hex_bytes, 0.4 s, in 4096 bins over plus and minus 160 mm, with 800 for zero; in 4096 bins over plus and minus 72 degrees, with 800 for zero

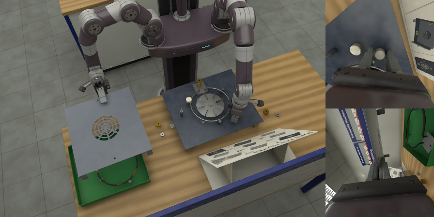R -343 1064 672, 33 -6 -94, 2 100 -5, 8. L 262 1194 648, 0 100 0, -33 0 -94, 40. Base. Camera 1277, -6 86 51, 100 7 0

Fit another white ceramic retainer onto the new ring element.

800800800800800800FFF7FA8007CA8048007FEFFF800800800
